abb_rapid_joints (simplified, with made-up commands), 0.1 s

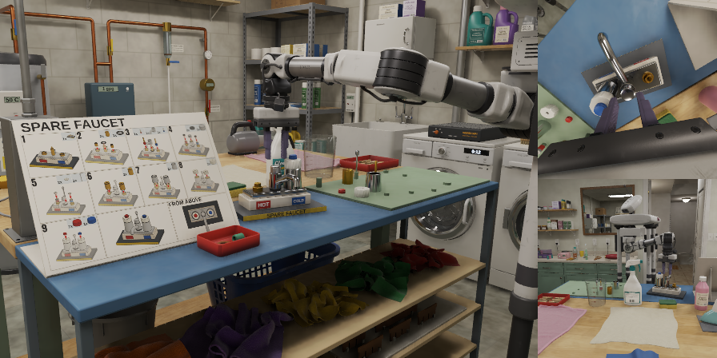R joints -82 104 91 80 76 92 18, 678 389 1012, 0 0 -100, 28 96 0, 32. Torso joints 650. Base. Camera -339 1082 1208, 82 -54 -21, -55 -84 1
MoveAbsJ [-82.4,104.2,91.0,80.1,75.8,91.7,18.5], v10, fine, tool0;
g_MoveTo 32.3;
Set_torso [650.0];
Set_base [0.0,0.0,0.0];

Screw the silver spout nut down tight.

MoveAbsJ [-82.4,105.7,92.9,80.1,73.9,90.1,-10.0], v80, fine, tool0;
Set_base [-0.1,-0.1,0.0];
